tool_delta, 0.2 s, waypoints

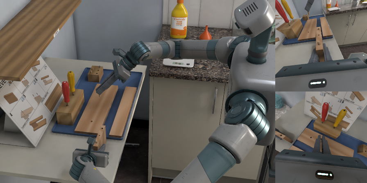R -173 996 1466, -70 70 -12, -16 0 99, 6. L -157 1105 1215, 15 42 89, 99 0 -17, 18. Base. Camera 1136, 0 56 83, 100 0 0

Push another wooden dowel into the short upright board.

R504427502503500497494 L496501502500501500482 B500500500
